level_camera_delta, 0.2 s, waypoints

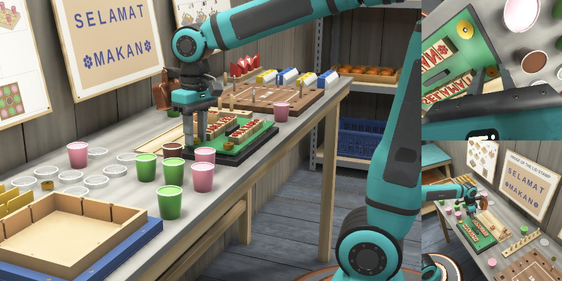R -41 406 1255, 0 100 0, -66 0 -75, 33. Camera 455, 0 31 95, 100 1 0

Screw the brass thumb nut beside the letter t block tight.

R499500500500434500500
